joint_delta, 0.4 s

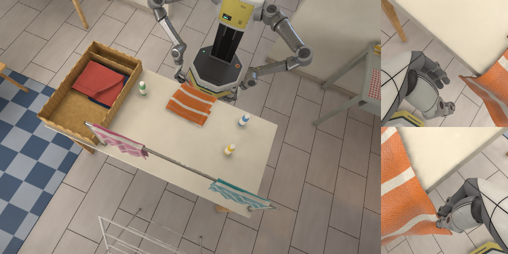R joints 80 62 -106 115 53 -30 161, 641 -127 758, 5 83 -55, 52 -49 -70, 0, tips 17 44 136, 26 56 136, 8 57 137, -11 52 131. L joints 78 69 -102 119 61 -31 153, 626 165 778, 6 -84 -53, -48 -49 72, 37, tips 14 -24 134, 25 -78 135, 6 -77 135, -11 -78 132. Torso joints 589. Base. Camera 1510 115 2218, -35 -5 -93, -39 91 10

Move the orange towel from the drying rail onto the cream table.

R491501505499489501503500t505537481i494479490m498487493r500500500 L488501504498481507506501t500500500i500499500m500500500r500500499 B500500500
